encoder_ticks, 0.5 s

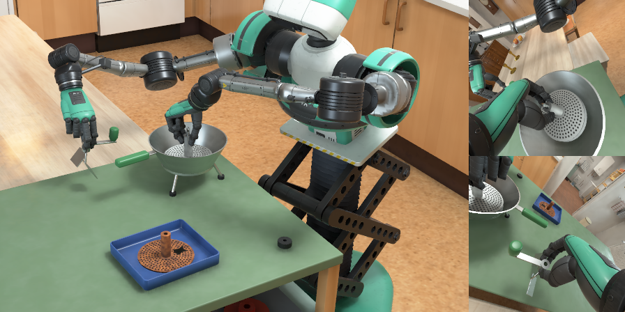R joints 75 45 -29 68 87 -97 -58, 614 -323 121, 1 0 -100, 33 95 0, 13, tips 15 31 124, 24 58 125, 6 59 125, -10 43 56, -22 41 51. L joints 122 14 -100 101 105 -45 0, 418 -163 122, -1 0 -100, -9 100 0, 12, tips 15 -31 124, 23 -61 125, 6 -56 125, -10 -43 56, -22 -42 51. Torso joints 138. Base. Camera 1641 1143 1034, -65 -60 -47, -69 72 3
2905,2565,1721,2827,3041,949,1383,13,15,31,124,24,58,125,6,59,125,-10,43,56,-22,41,51,3435,2207,910,3199,3244,1541,2049,12,15,-31,124,23,-61,125,6,-56,125,-10,-43,56,-22,-42,51,138,0,0,2048

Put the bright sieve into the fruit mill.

2906,2564,1721,2825,3041,948,1383,0,18,50,118,21,44,120,6,53,123,-10,44,55,-21,41,52,3431,2203,886,3202,3234,1567,2051,14,15,-30,124,23,-62,125,6,-57,125,-10,-43,55,-22,-42,51,138,0,0,2048
